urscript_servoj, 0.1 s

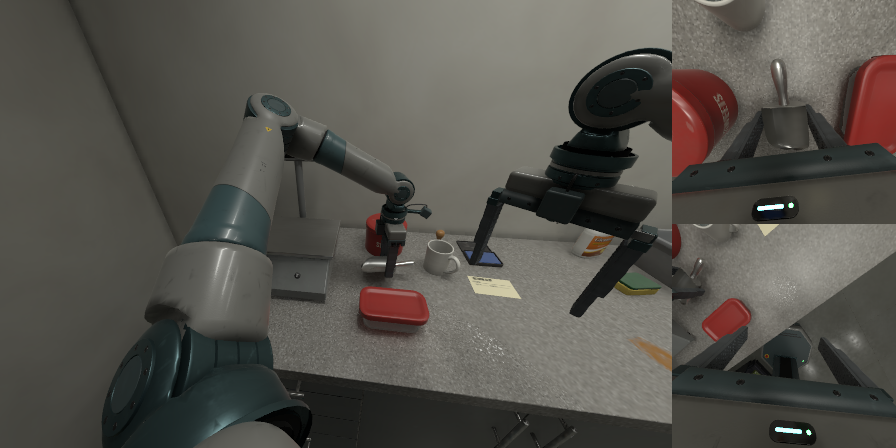R joints 116 3 -87 87 -64 95 -94, 513 103 269, 0 0 -100, 0 -100 0, 128. L joints -48 131 29 104 112 -61 -3, 574 412 55, 0 0 -100, -61 -79 0, 72. Torso joints 690. Camera 112 74 529, 53 68 -51, 79 -61 0
servoj([2.0265, 0.0546, -1.5183, 1.5241, -1.1203, 1.6622, -1.6383]) # right
rq_move(0) # right
servoj([-0.8308, 2.2806, 0.5133, 1.8147, 1.9537, -1.0620, -0.0540]) # left
rq_move(112) # left
set_torso([0.690])

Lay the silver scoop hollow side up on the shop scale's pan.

servoj([-0.7353, 2.2791, 0.5340, 1.7927, 2.0233, -1.1732, -0.0954]) # left
rq_move(131) # left
